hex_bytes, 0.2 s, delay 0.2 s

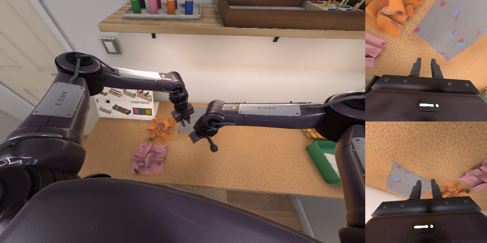R 79 585 321, -8 95 31, -84 10 -53, 25. L 20 583 410, 20 98 -3, 83 -15 53, 25. Base. Camera 729, 0 81 59, 100 0 0

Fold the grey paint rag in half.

82473488B7B48506BAC608507CE8778238446B9C4D800800800
